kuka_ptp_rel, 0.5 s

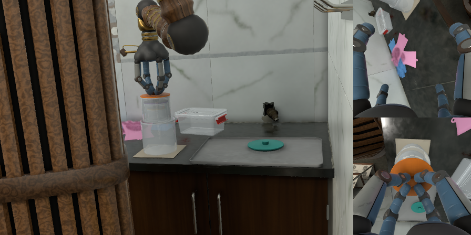R joints -59 -22 58 120 19 -107 81, 439 -333 236, 0 0 -100, 32 -95 0, 18, tips 0 -19 178, 19 0 178, 0 19 178, -18 0 178. L joints 27 6 -19 99 51 -103 -18, 584 114 293, 4 -73 -68, -91 26 -32, 195, tips 0 110 179, 110 0 179, 0 -110 179, -110 0 179. Torso joints 740. Base. Camera -1054 -153 456, 96 -16 -21, -18 -98 -8

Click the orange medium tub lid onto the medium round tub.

R: PTP_REL {A1 0.52, A2 -1.54, A3 -4.41, A4 -8.98, A5 -0.57, A6 10.79, A7 0.57}
R: GRIP(3.0)
